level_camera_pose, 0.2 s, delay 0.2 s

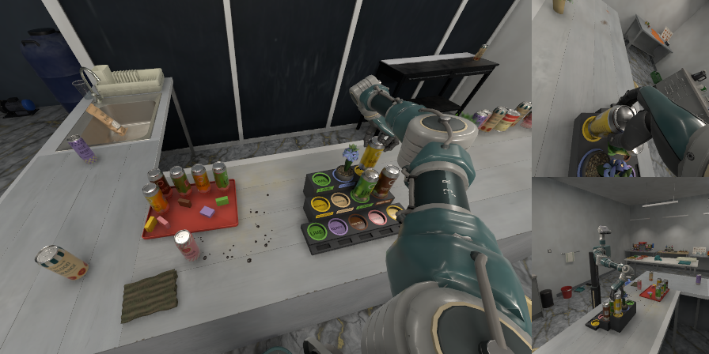R 407 466 606, 0 100 0, 96 0 -27, 51, tips 15 13 124, 24 79 125, 6 79 126, -10 43 56, -22 41 51. Base. Head -28 46. Camera 718, 0 72 69, 100 0 0
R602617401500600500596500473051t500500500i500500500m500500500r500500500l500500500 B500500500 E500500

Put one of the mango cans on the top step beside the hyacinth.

R602621402499600498596501473036t500523496i499490498m500488497 E499500
